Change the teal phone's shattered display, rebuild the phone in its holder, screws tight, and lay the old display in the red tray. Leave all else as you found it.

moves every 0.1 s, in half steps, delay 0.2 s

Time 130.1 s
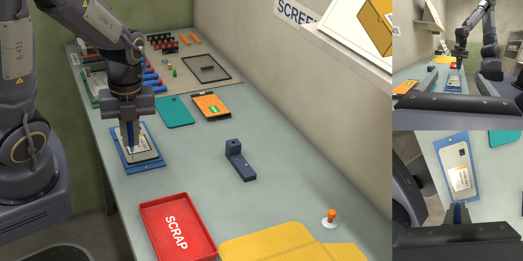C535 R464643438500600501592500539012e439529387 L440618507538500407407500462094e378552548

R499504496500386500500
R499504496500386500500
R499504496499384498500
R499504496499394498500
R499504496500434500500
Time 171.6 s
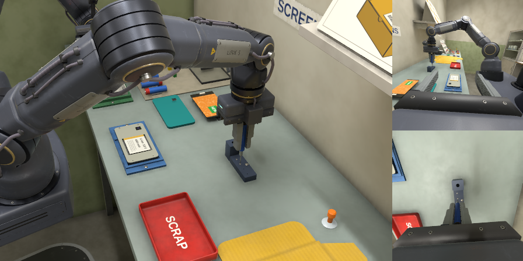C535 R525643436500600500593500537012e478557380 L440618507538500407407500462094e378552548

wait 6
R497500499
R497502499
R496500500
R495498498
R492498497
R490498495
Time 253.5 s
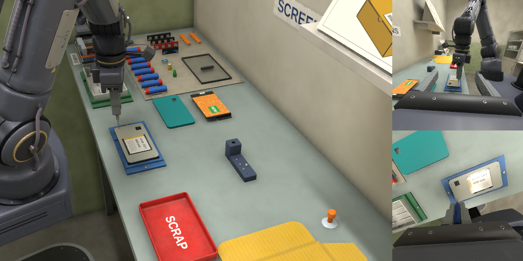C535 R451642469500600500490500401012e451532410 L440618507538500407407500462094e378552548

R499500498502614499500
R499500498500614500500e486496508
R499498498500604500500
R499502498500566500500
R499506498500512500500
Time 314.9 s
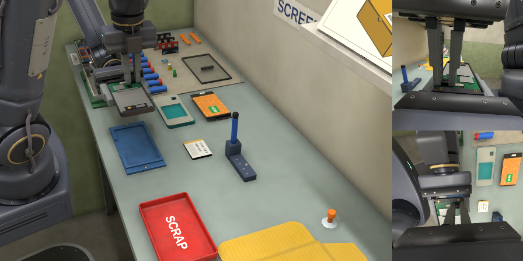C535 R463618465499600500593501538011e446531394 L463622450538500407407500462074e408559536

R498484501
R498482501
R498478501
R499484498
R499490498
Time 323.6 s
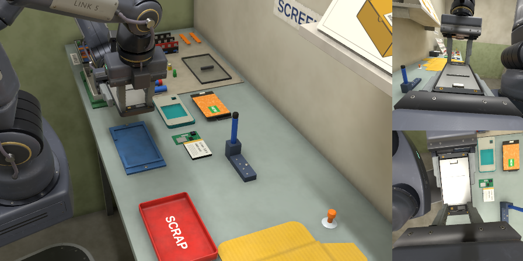C535 R468618438490597524593501538045e421529377 L463622450538499407407500462074e407559536

R498484501
R497486499
R497488499
hold
hold
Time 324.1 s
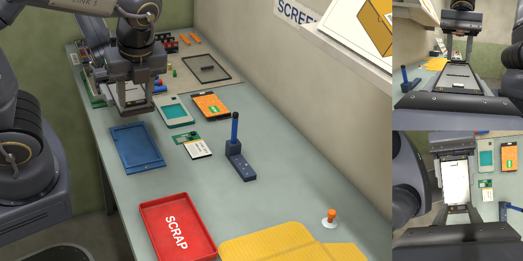C535 R468615439490597524593501538045e419530376 L463622450538500407407500462074e407559536

hold
R514492510
R533484520
R556488535
R571498546
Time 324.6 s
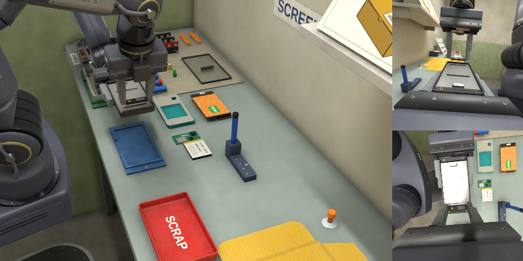C535 R471613440490597524593501538045e424529377 L463622450538500407407500462074e407559536

R575510557
R563522564
R543536574
R526548580
R514558578501502497500
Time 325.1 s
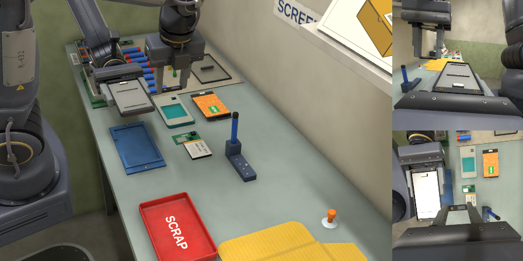C535 R489616455489597523593501538045e449533387 L463622450538500407407500462074e407559536

R510566573
R506576555
R502586540
R499590520
R498594505
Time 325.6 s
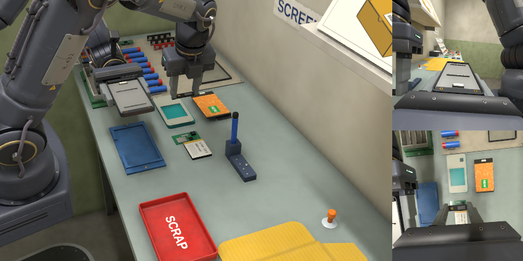C535 R493635474490597523593501537045e466541401 L463622450538500407407500462074e407559536

R497578499
R497558499
R497538499
R497526499
R499510498
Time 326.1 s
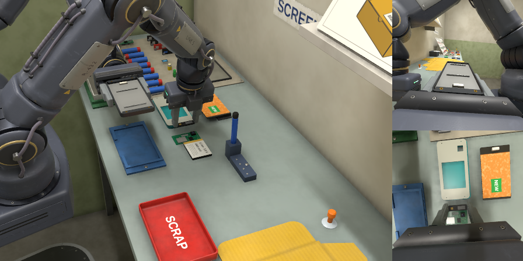C535 R493656476490597524593501537045e475548408 L463622450538500407407500462074e407559536

hold
hold
R497500499500500500510
R497500499500500500503
hold
hold
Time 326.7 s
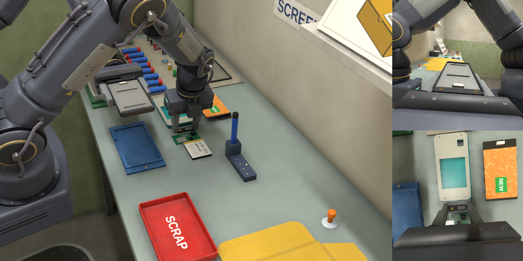C535 R493658476490597524593500537045e475549408 L463622450538500407407500462074e407559536

hold
R500500500
hold
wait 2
R498478501500498500500
R497452499500494500483
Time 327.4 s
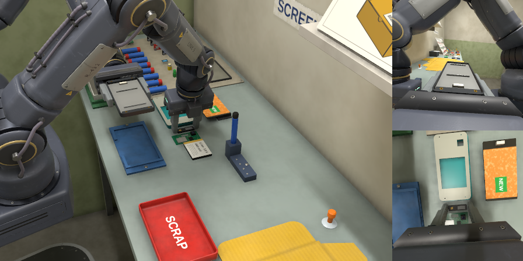C535 R493658475490597524593500537047e475549408 L463622450538500407407500462074e407559536

R497426499497478499500
R497412497494460496470
R493406492492446495500
R487412488492440495474
R484422485493436494500
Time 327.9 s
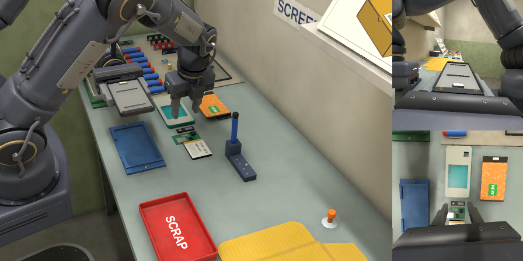C535 R492641475488597519583500556032e469543403 L463622450538500407407500462074e407559536

R482434481493436492500
R479444478494436489500
R474452478496436491500
R469456473496434491500
R461460470498434490500
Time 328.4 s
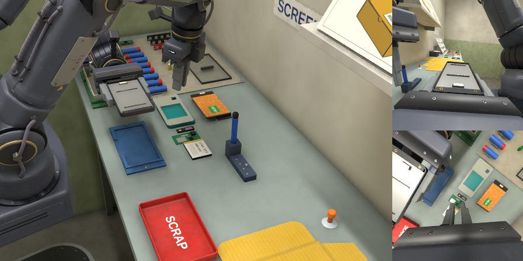C535 R488623470489599505536500593013e463539399 L463622450538500407407500462074e407559536

R442470466498438490500
R426480462499446492500
R418490463502456493500
R418498465502464495500
R439502474501476497500
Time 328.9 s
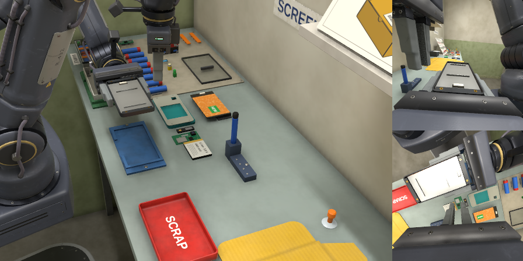C535 R473614461497600499479500598013e449533389 L463622450538500407407500462074e407559536

R459502481499484498500
R478500491500492500500
R490500497500498500500
R497500499
hold
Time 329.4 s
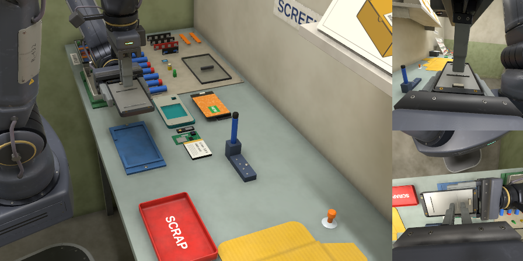C535 R461615456500600500462500593013e441531385 L463622450538500407407500462074e407559536

hold
hold
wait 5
R497508499
R497516497
R497518497
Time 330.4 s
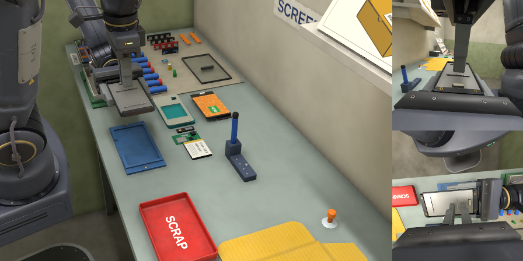C535 R461616456500600499462500593013e442531385 L463622450538500407407500462074e407559536

R497514499
hold
hold
R497498499502500499486
hold
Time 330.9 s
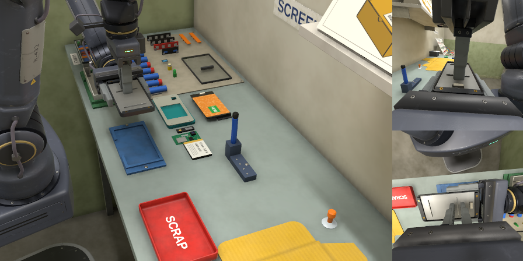C535 R461619455500600499462500593013e443531385 L463622450538500407407500462074e407559536

hold
hold
hold
hold
R498480501
R503464503
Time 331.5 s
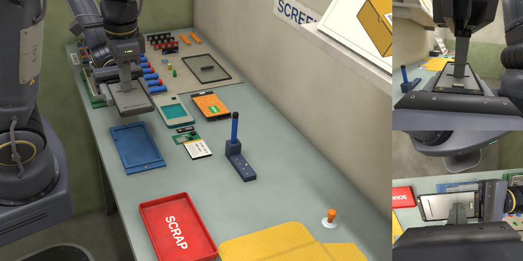C535 R461619455500600500462500593001e442531385 L463622450538500407407500462074e407559536

R526468518
R552482536
R570496550
R573502558
R563512570
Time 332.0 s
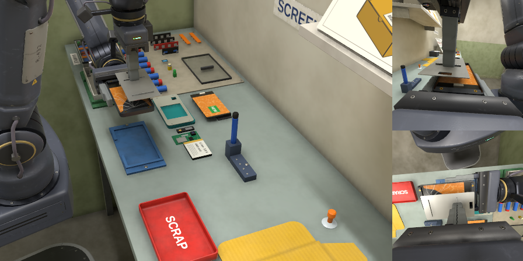C535 R469613461500600500462500593001e450533390 L463622450538500407407500462074e407559536

R544524582e578540571
R521534588
R504540590
R498546591
R498550584
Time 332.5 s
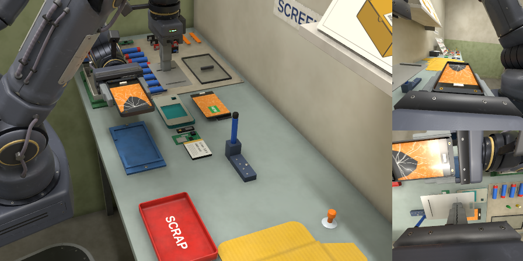C535 R482619482499600500462500593001e469543410 L463622450538500407407500462074e407559536

R496566570
R498580550502502499500
R498590524
R497592508
R498578501
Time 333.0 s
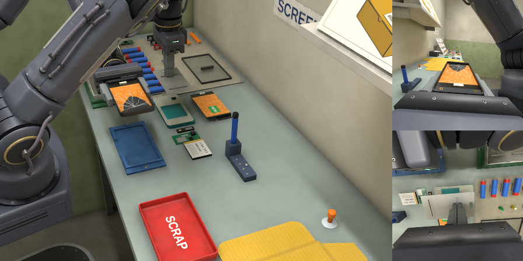C535 R482638501499600500463500593001e476554428 L463622450538500407407500462074e407559536

R499562498
R497540499
R497524499
R497510499
R499502498
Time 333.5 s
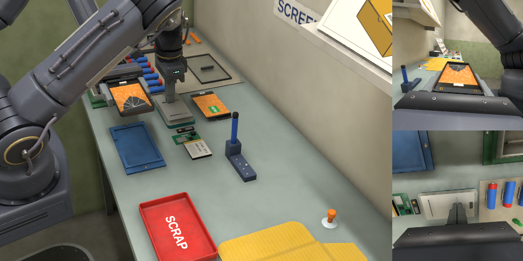C535 R482655502500600500463500593001e479560432 L463622450538500407407500462074e407559536

hold
hold
R499500498499500498512
hold
hold
hold
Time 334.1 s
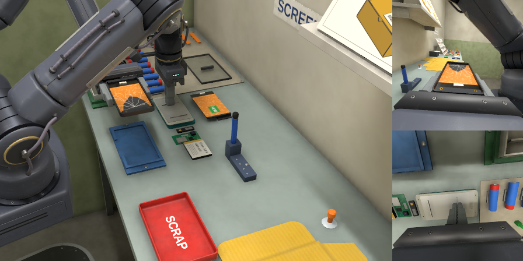C535 R482656502500600500463500593001e479560433 L463622450538500407407500462074e407559536

hold
hold
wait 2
R497476499
R497452499500506500508
R497430499500524500500
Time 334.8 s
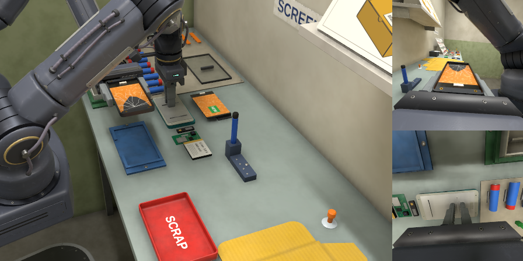C535 R482656501500600500463500593013e479559432 L463622450538500407407500462074e407559536

R499416498500544500513
R500410487500556500500
R498416473500562500500
R496426456500564500500
R495440446500564500500
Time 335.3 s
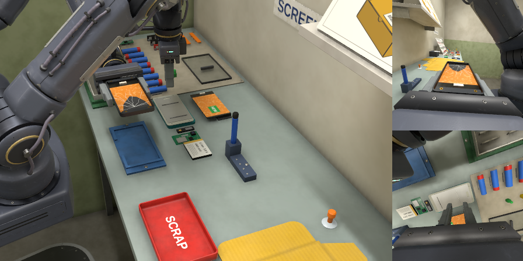C535 R482635500500600500498500600026e471548425 L463622450538500407407500462074e407559536

R496448438498564501500
R494454434498564501500
R488456430500566500500
R475460428500564500500
R453472432498556501500
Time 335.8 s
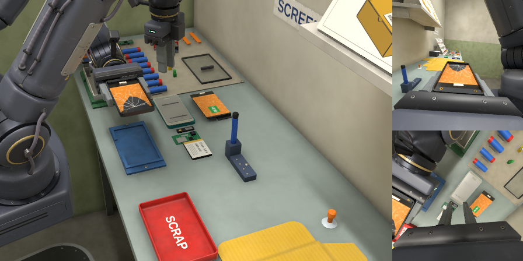C535 R481619484500600500557500582026e460537409 L463622450538500407407500462074e407559536

R436484439498550501500
R426494447500540500500
R427500455500532500500
R442502464498524501500
R459502475499516503500
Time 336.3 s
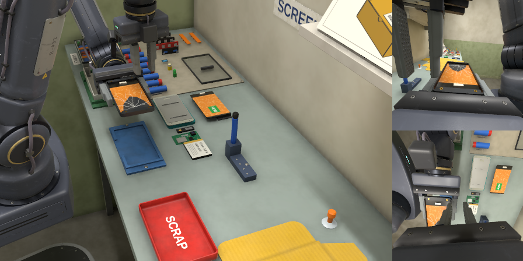C535 R466614467500600500588500547026e445530394 L463622450538500407407500462074e407559536

R479500489
R492500497500502500500
hold
hold
R497498499
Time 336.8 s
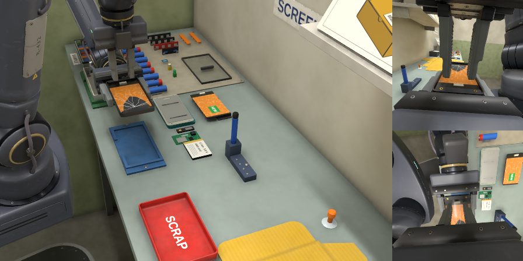C535 R458615462500600500593500537026e442530391 L463622450538500407407500462074e407559536

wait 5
R497508499
R497518499
R497518499
R497512499
R497506499
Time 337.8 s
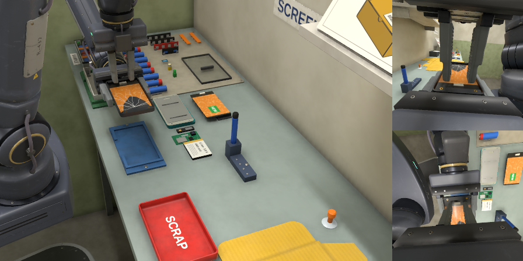C535 R458618462500600500593501537026e443530392 L463622450538500407407500462074e407559536

hold
hold
R497500499500498500474
hold
hold
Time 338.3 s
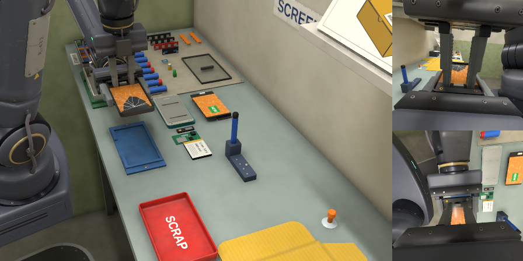C535 R458619462500600500593501538026e443530392 L463622450538500407407500462074e407559536

hold
hold
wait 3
R500478500
R502462493
R511468466
